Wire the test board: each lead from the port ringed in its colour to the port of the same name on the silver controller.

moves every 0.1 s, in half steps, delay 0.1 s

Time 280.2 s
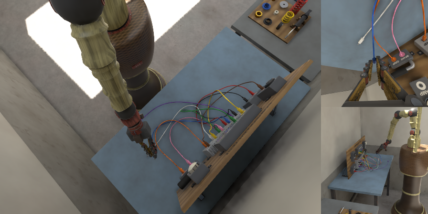C574 R485725260534575443594475524012e452576338

R579428557492478507500
R585434559492476507500e530456561
R587438562491476505500
R587438562490476506500
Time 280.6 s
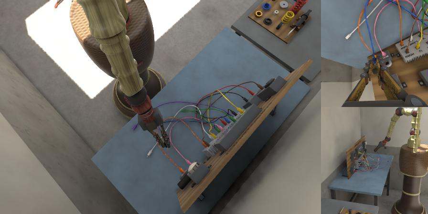C574 R501712271539573444590482539012e457566352

R587436562490476506500
R587438559491476505500
R586438558491478505500
R586440558491476505500
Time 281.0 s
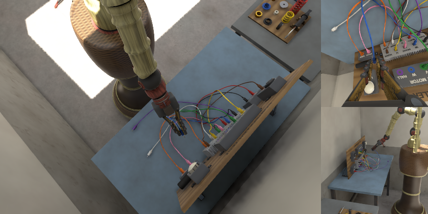C574 R519700283544571445584489553012e461559364

R590442556491476505500
R596452550490476503500
R605470530490476503500
R606492508490478503500
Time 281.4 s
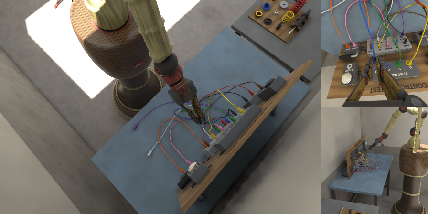C574 R538691293549569448575496566012e465555372

R593512491495484503500
R570520481498490501500
R538514486
R510502497499498498500
